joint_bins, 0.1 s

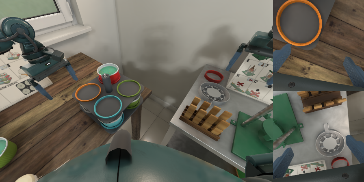R joints 98 83 -77 107 -83 110 -109, 369 -430 248, 0 0 -100, 70 71 0, 110. L joints 89 55 -82 99 -81 95 -79, 455 251 172, -8 -13 -99, -83 56 -1, 110. Torso joints 325. Base. Camera 108 -9 492, 67 -7 -74, -11 -99 0

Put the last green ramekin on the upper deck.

128 128 128 128 128 128 128 255 124 142 129 133 131 127 116 255 128 128 128 128
